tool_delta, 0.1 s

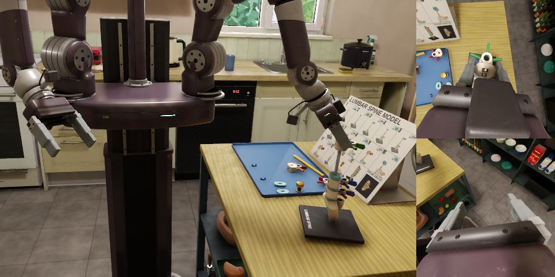R -294 324 756, 65 62 -44, -47 -13 -87, 94. L 389 349 919, 61 79 -8, -13 0 -99, 45. Base. Camera 627, 2 36 93, 100 -4 0

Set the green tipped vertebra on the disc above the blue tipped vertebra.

R500500500500500500500 L497499503500500500490 B500500500
